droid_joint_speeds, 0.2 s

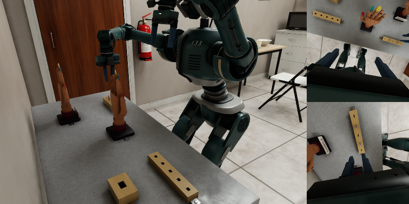R joints 112 61 -103 114 -78 90 -39, 408 -265 186, 1 1 -100, -100 -2 -1, 24. L joints 132 19 -76 110 -53 101 -79, 270 19 384, 19 1 -98, 5 -100 0, 109. Torso joints 310. Base. Camera 740 773 510, -45 -80 -40, -87 50 -3

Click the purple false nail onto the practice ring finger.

[-0.28, 0.54, -0.15, 0.07, -0.39, -0.19, -0.46, 0.78, 0.00, 0.00, 0.00, 0.00, 0.00, 0.00, 0.00, 0.00, 0.000, 0.000, 0.000, 0.00]
